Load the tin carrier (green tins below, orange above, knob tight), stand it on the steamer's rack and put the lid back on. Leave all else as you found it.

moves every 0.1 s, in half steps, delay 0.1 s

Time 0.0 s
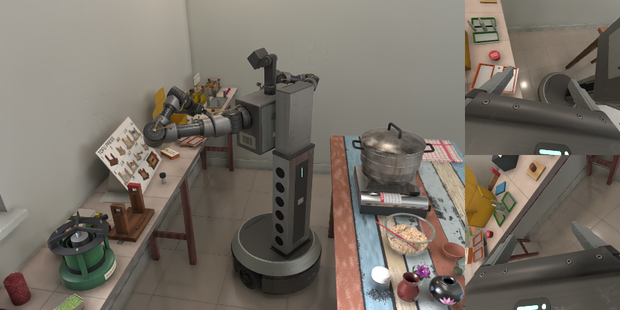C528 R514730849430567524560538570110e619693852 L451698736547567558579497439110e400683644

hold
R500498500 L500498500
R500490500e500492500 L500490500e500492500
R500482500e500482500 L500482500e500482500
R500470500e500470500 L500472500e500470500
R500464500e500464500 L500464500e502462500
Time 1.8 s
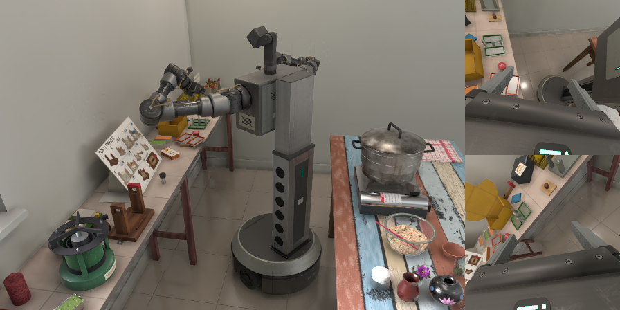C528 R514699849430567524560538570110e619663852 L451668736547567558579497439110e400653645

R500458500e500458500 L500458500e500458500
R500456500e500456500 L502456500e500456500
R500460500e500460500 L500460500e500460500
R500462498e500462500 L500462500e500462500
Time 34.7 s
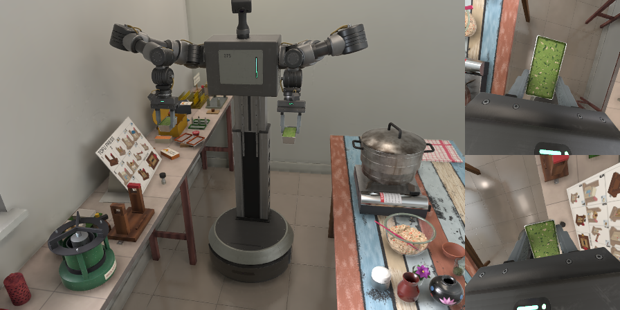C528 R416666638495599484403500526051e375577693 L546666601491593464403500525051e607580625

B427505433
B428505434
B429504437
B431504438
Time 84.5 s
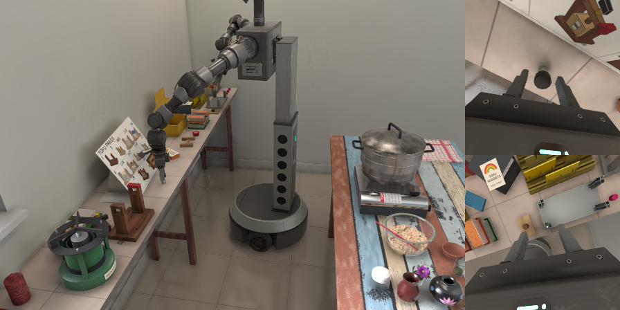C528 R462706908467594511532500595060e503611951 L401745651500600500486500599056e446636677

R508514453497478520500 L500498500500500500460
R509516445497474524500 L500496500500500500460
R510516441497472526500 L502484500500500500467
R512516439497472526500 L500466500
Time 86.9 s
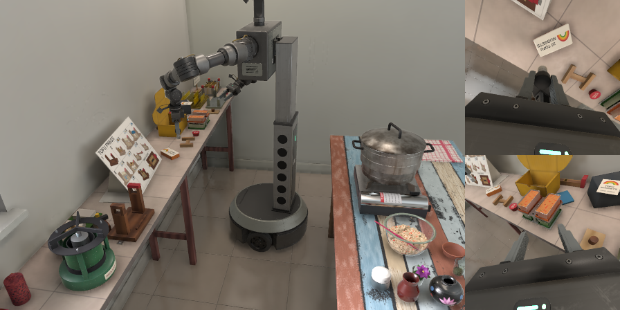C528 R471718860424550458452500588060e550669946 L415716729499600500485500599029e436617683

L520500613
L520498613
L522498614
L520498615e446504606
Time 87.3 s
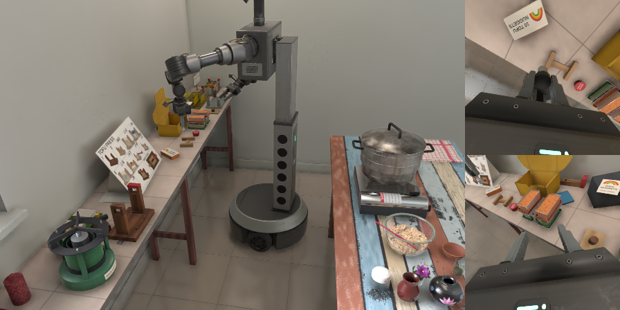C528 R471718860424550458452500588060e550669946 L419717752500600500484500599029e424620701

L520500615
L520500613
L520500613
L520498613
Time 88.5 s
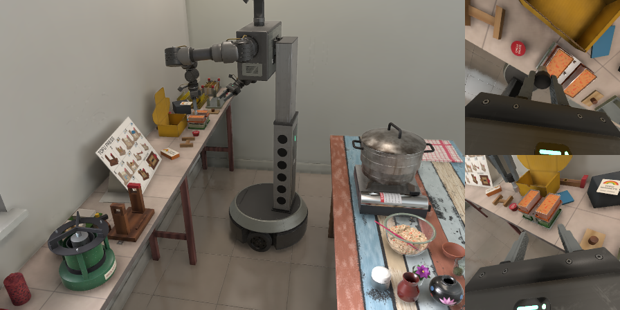C528 R471718860424550459452500588060e550669946 L431717820500600500483500599029e416620770

L515510587
L511522558
L505526527
L501522506
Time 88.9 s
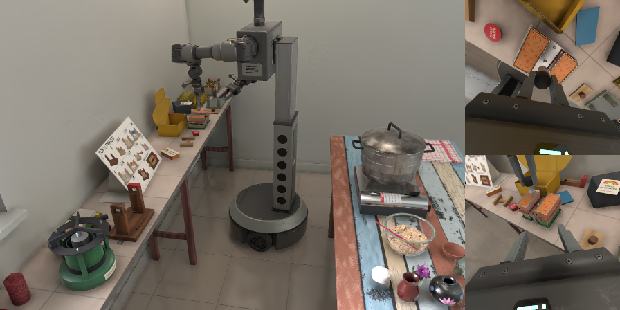C528 R471718860424550458452500588060e550669946 L434719836500600500482500598029e421624783

hold
L500504498
L500500500
hold
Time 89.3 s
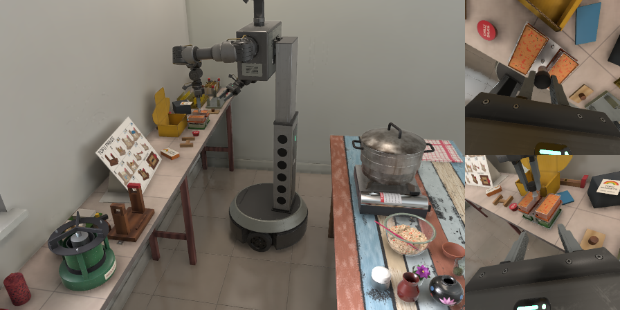C528 R471718860424550458452500588060e550669946 L434722836500600500482500598029e421625783

hold
R493512493500500500460 L492510497
R483524488500500500460 L487520494
R468544480500500500460 L489530495
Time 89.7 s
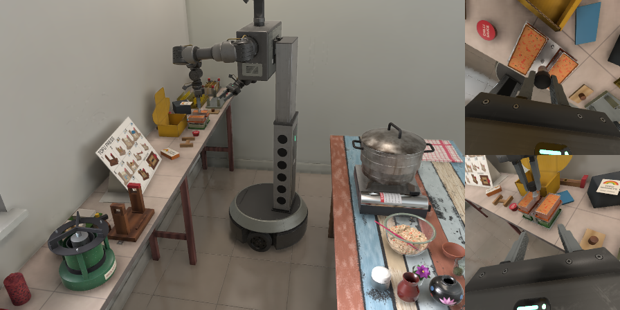C528 R471720859424550458452500588049e548671944 L433723836500600500482500598029e421626783

R459556475500500500460 L494532497
R453562470 L498530500
R455562470 L500524500
R455558470 L500518500
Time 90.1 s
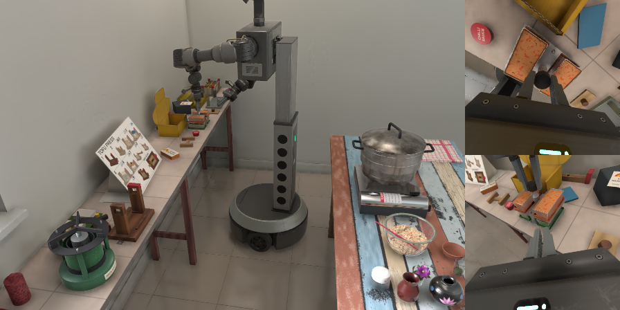C528 R462731854424550458452500588000e541679937 L432729835500600500482500598029e422630783

R459552475 L500514500
R460540479
R468530482
R477518487
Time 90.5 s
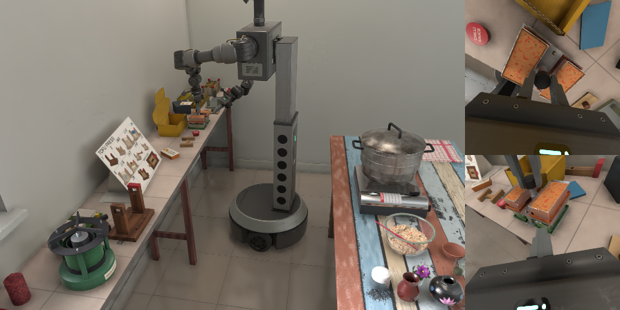C528 R454740849424550458452500588000e535684931 L432731835500600500482500598029e422631783

R487510492
R494504497
hold
hold
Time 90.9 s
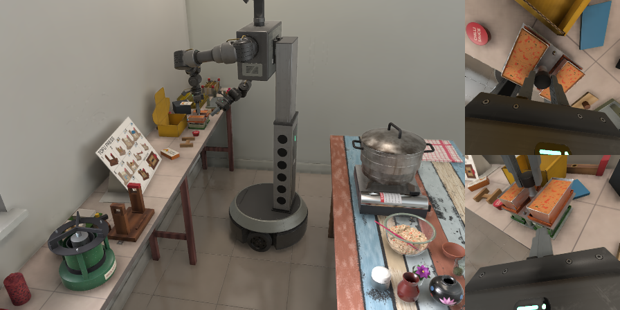C528 R452742848424550458452500588000e533685929 L432731835500600500482500598029e422631783

hold
R494500501
R490500503 L500502500500502500500
L500502500500516500500
L500502500500536500500
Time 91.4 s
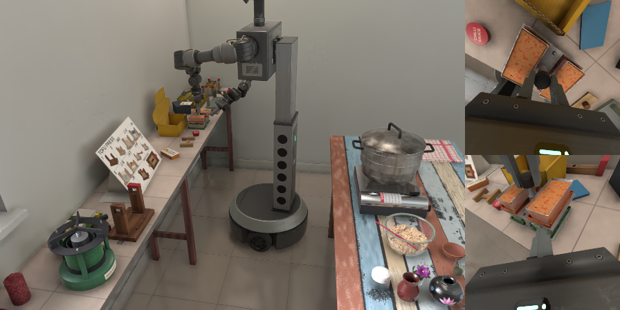C528 R450742848424550458452500588000e533685929 L432731835500600500483500599029e422631783

L500502500500568500500
L500502500500594500500e502472514
L502502500500608500500
L502502500500610500500
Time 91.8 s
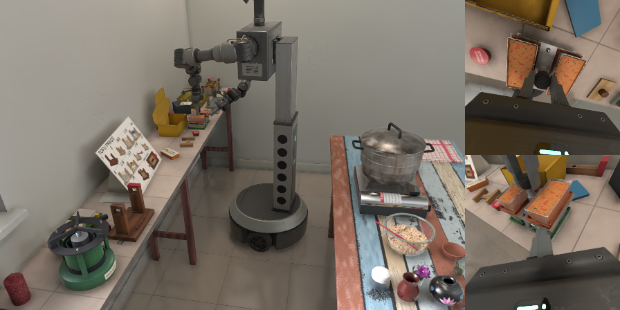C528 R450742848424550458452500588000e533685929 L432731835500600500532500595029e423627786

R500500500 L500502500500610500500
L500502500502610500500
L500502500500610500500e504484513
L500502500500610500500e502492502
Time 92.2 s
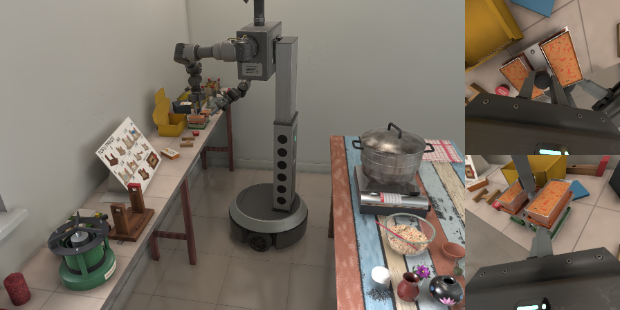C528 R451742848424550458452500588000e533685929 L432731835500600500588500548029e424622789

L500502498500610500500e500498500
L500502498500610500500e500502500
L500502498500610500500e500500500
L500502500500610500500e500500498
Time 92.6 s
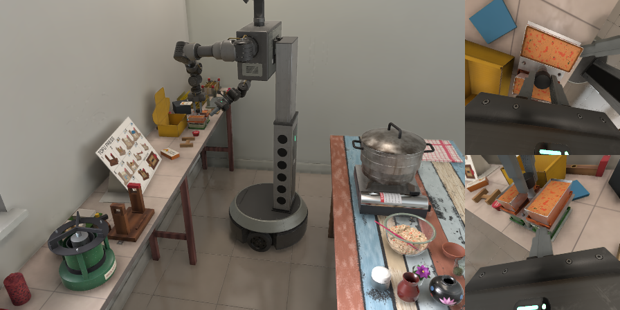C528 R450742848424550458452500588000e533685929 L432731835500600500597500475029e424621789

L500502500500612500500e500506500
L500502500500612500500
L500500500500610500500e503488506
L500500500500606500500
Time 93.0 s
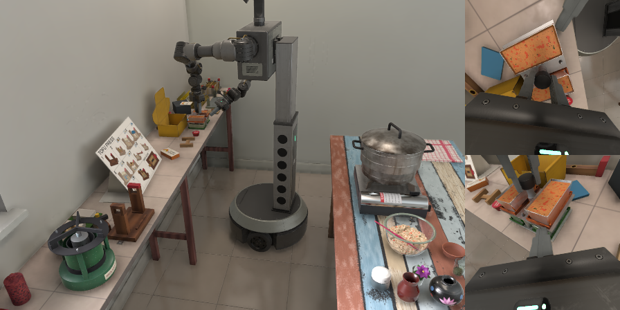C528 R450742848424550458452500588000e533685929 L432731835500600500553500415029e424620790

L500500500500584500500
L500500500500560500500
L500500500500532500500
hold
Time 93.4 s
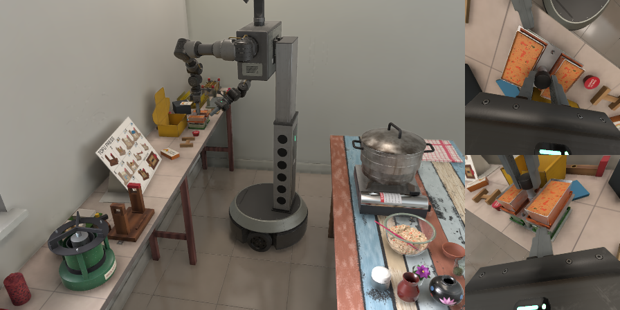C528 R450742848424550458452500588000e533685929 L432731835500600500503500400029e425618792

hold
hold
L500500500500500500515
hold
hold
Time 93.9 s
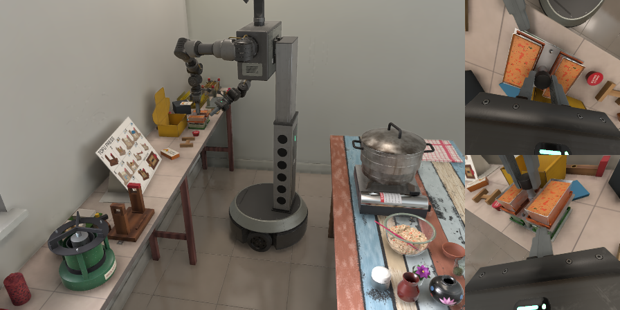C528 R450742848424550458452500588000e533685929 L432731835500600500501500400030e425617792

hold
hold
hold
L500500498500490500500
L500500500500474500500
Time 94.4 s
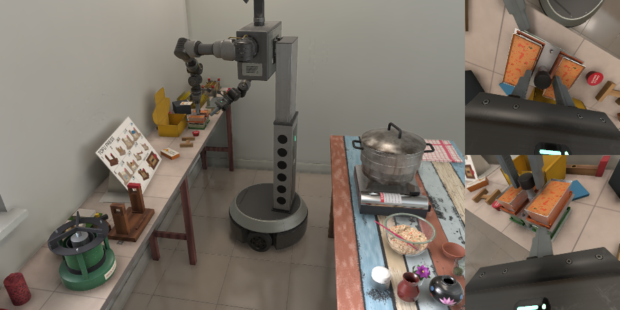C528 R450742848424550458452500588000e533685929 L432731835500600500503500400044e425618792

L500500500500446500500
L500500500500416500500
L500502498500392500500
L498500500500384500500
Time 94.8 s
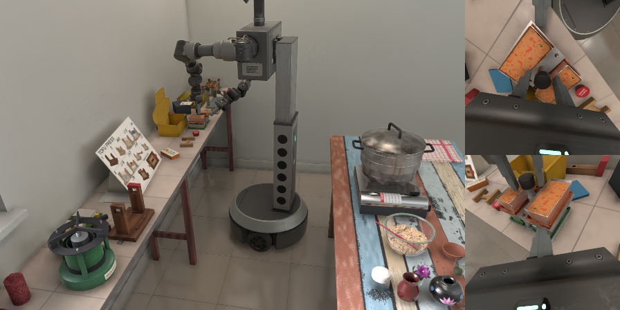C528 R450742848424550458452500588000e533685929 L432731835500600500552500414044e424622789

L500500500500382500500
L500500500500380500500
L500500500500380500500
L500500500500380500500
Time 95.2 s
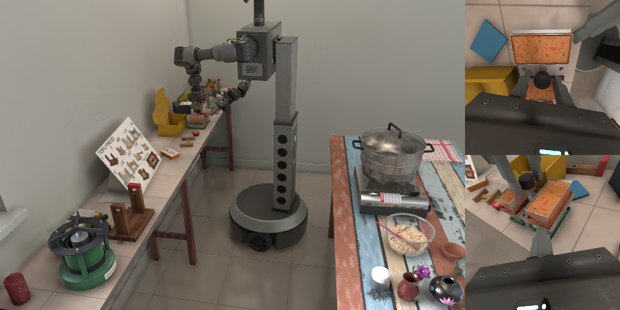C528 R450742848424550458452500588000e533685929 L432731835500600500598500479044e423629784

L500500500500380500500e500528488
L500500500500382500500
L500500500500382500500
L500500500500380500500
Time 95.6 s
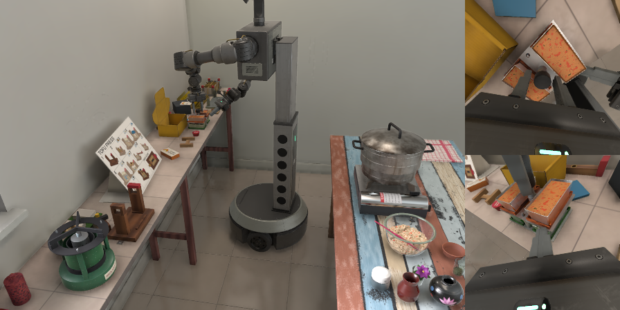C528 R450742848424550458452500588000e533685929 L432731835500600500582500557044e423635781

L500500500500382500500
L500500498500380500500e502512500
L500500498500380500500e499496504
L502500500500382500500e499494504
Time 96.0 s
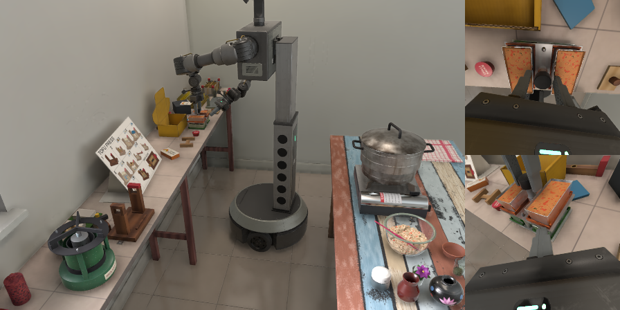C528 R450742848424550458452500588000e533685929 L432731835500600500516500599044e423638780

L500500500500380500500e501502504
L500500500500380500500e502502502
L500500500500380500500e501496506
L500500500500380500500
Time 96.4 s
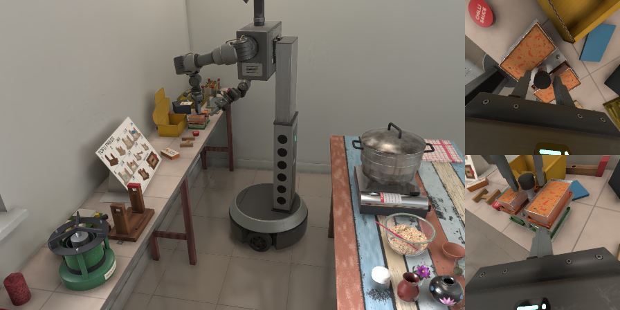C528 R450742848424550458452500588000e533685929 L432731835500600500439500579044e423637781

L500498500500380500500e500500502
L500500498500380500500e500500500
L500500500500382500500e499492504
L500500500500382498500e500502500
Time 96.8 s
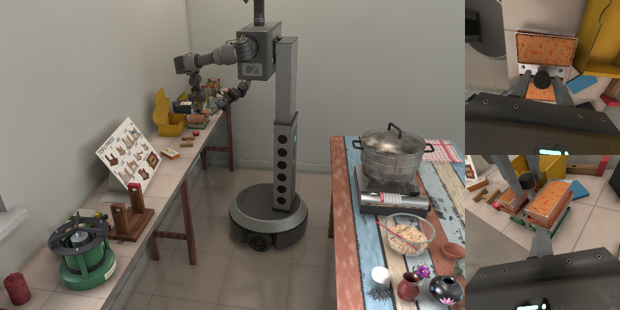C528 R450742848424550458452500588000e533685929 L432731835499600500401499510044e423637781

L500500500500380498500e500500500
L500500500500380500500
L500500500500396500500e500502498
L502500498500424500500e499496504
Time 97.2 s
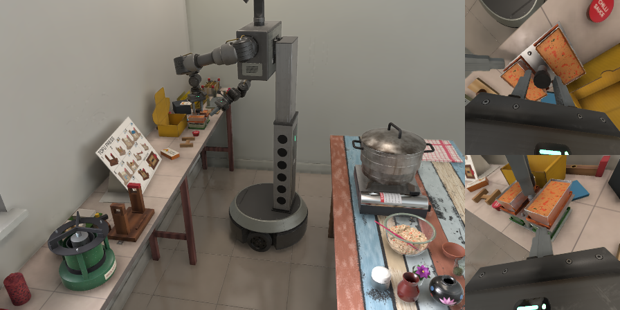C528 R450742848424550458452500588000e533685929 L432731835500600500422500437044e423639780

L500498498500454500500
hold
L500500500
L500500500500500500500
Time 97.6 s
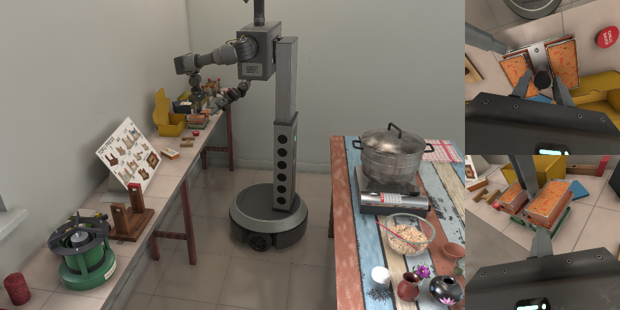C528 R450742848424550458452500588000e533685929 L432731835500600500437500422044e423638781

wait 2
L500500500500500500460
L500500500500500500460
L500500500500500500460
L500500500500500500464
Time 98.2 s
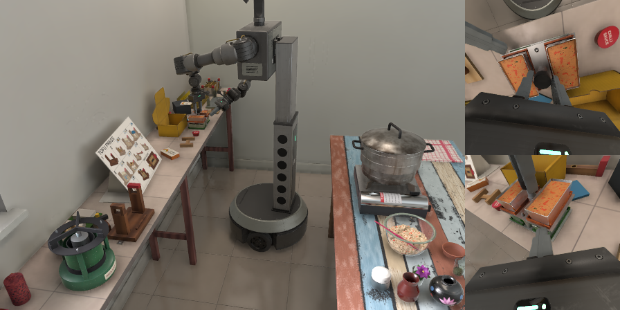C528 R450742848424550458452500588000e533685929 L432731835500600500437500422030e423638781

hold
hold
L500500500500504500500
L500500500500518500500
L500500500500536500500
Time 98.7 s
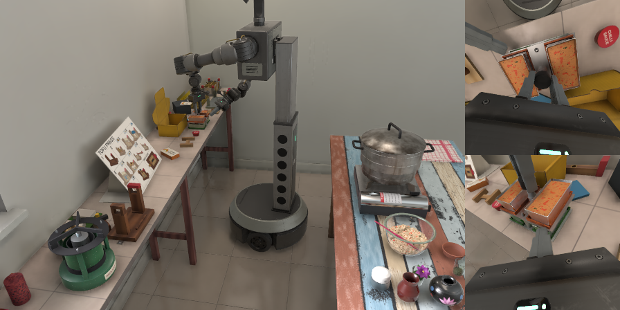C528 R450742848424550458452500588000e533685929 L432731835500600500434500425030e423638781

L500500500500570500500
L500500500500598500500e497468510
L500500500500616500500
L500500500500618500500
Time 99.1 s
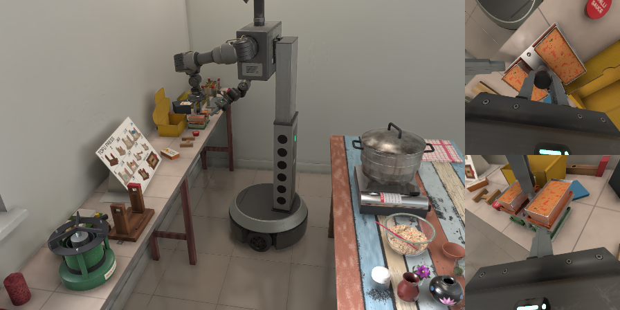C528 R450742848424550458452500588000e533685929 L432731835500600500403500475030e423633783

L500500500500618500500
L500500500500620500500e502466518
L500500500500618500500
L500498500500618500500
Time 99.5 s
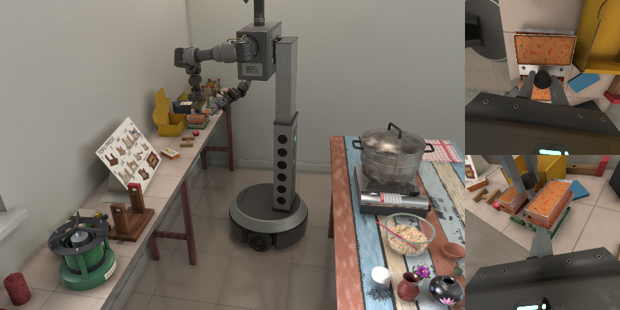C528 R450742848424550458452500588000e533685929 L432731835500600500415500552030e423627786

L500498500500620500500e505468521
L500498500500620500500e504472513
L500498500500620500500
L500498500500618500500e500496500
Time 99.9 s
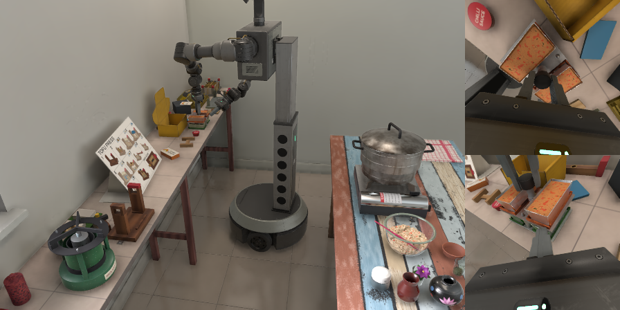C528 R450742848424550458452500588000e533685929 L432731835500600500480500598030e424622789

L500498500500618500500
L500498500500618500500e499502496
L500498500500620500500e499504496
L500498500500620500500
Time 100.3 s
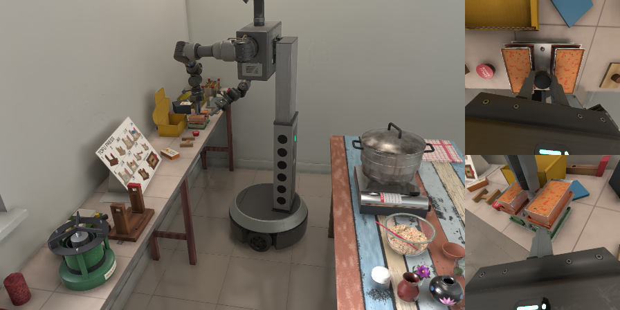C528 R450742848424550458452500588000e533685929 L432731835500600500557500582030e424622789

L500498500500618500500e500498500
L500498500500618500500e500498500
L500498500500620500500e499502496
L500498500500620500500e500500500
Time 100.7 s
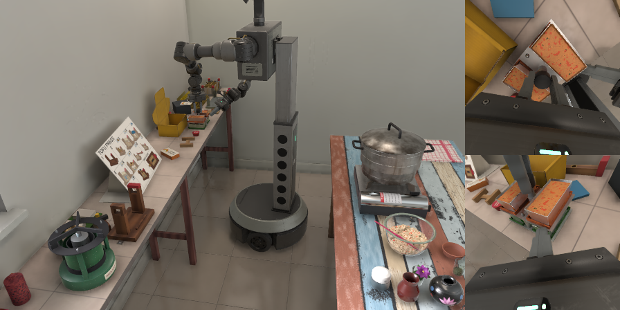C528 R450742848424550458452500588000e533685929 L432731835500600500599500515030e424622789

L500498500500618500500e500500500
L500498500500620500500e500498500
L500498500500618500500e500498500
L500498500500620500500e500500500
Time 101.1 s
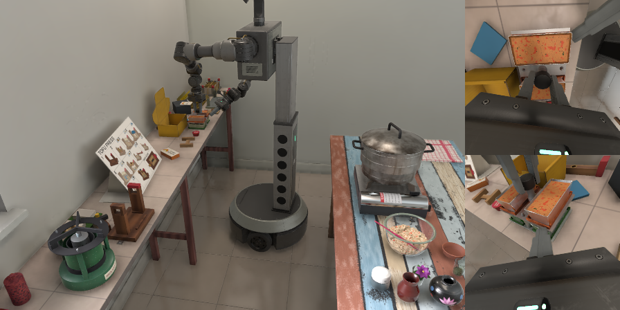C528 R450742848424550458452500588000e533685929 L432732835500600500579500438030e424622789

L500498500500618500500e501494504
L500498500500614500500
L500498500500592500500
L500498500500562500500
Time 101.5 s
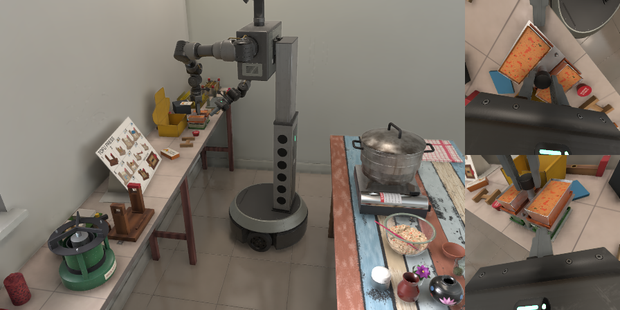C528 R450742848424550458452500588000e533685929 L432732835500600500516500401030e425619791

L500498500500530500500
hold
hold
hold
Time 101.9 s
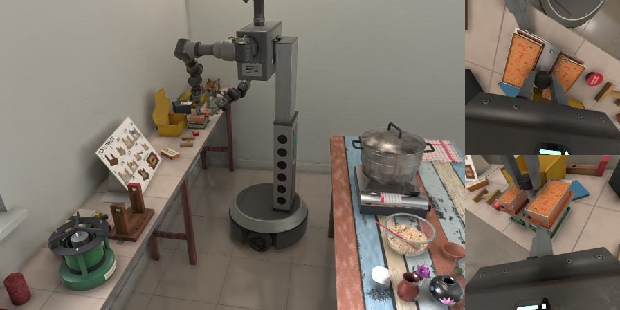C528 R450742848424550458452500588000e533685929 L432732835500600500503500400030e425618791

hold
hold
L500496500
hold
hold
L500496498500500500514
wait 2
L502498500
L502500500500492500500
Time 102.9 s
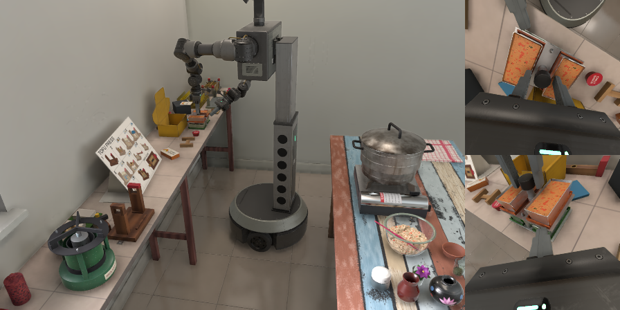C528 R450742848424550458452500588000e533685929 L432731835500600500503500400044e425618791

L500500500500476500500
L500500500500446500500
L500500500500414500500
L500500498500392500500
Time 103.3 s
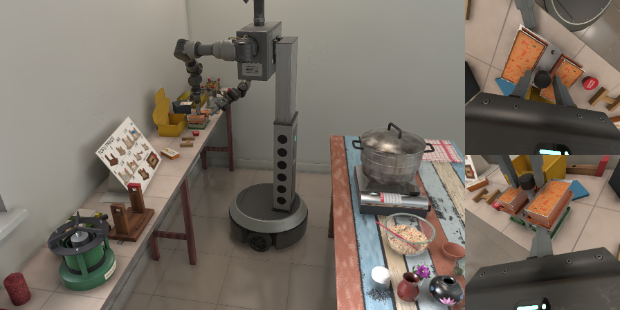C528 R450742848424550458452500588000e533685929 L432731835500600500526500404044e424621789

L500500498500382500500
L500500500500380500500
L500500500500380500500
L500500500500380500500
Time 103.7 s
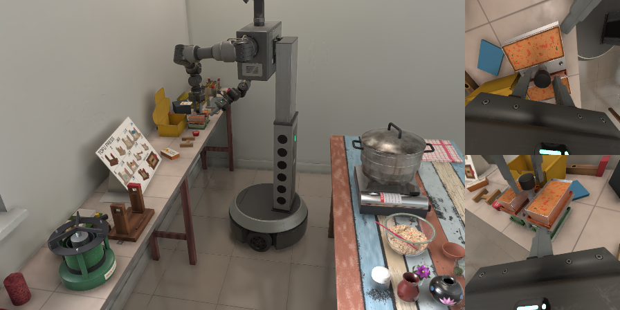C528 R450742848424550458452500588000e533685929 L432731835500600500588500452044e423627785

L500500500500380500500
L500500500500380500500
L500500500500380500500
L500500500500380500500
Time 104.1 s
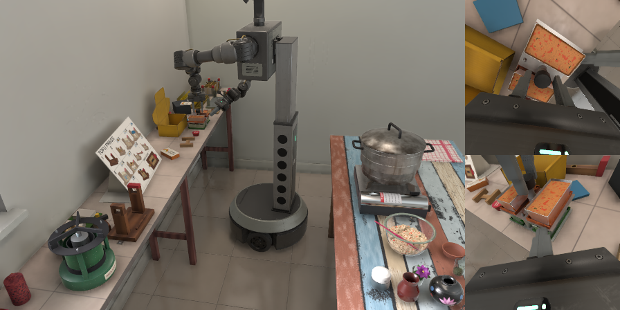C528 R450742848424550458452500588000e533685929 L432731835500600500595500531044e422634782

L502500500500380500500
L500500500500382500500e502512498
L500500498498380500500e502502502
L500500500500380500500e499492504
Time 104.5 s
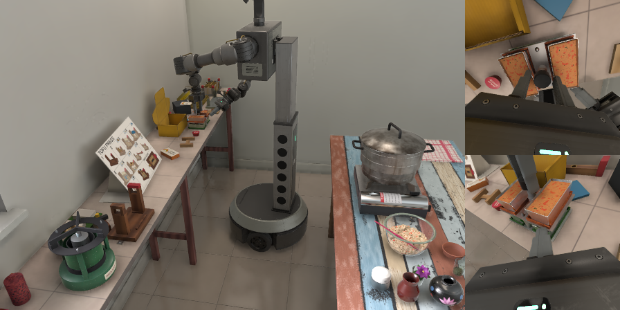C528 R450742848424550458452500588000e533685929 L432731835500600501543499590044e423637780

L500500500500380500500
L500500500500380500500e500498502
L500500498500380500500e499496504
L500500500500380500500e499494504
